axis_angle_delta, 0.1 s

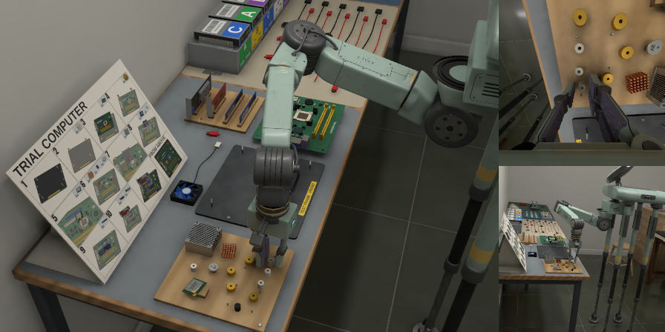R 523 354 24, 0 0 -100, 100 -8 0, 23. Base. Camera 302 1089 936, 26 -71 -65, -94 -33 -1

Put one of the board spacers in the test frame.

rotation: -0.33 0.94 0.00 0.5; gripper: 0.8
base: 0.0 0.0 0.0
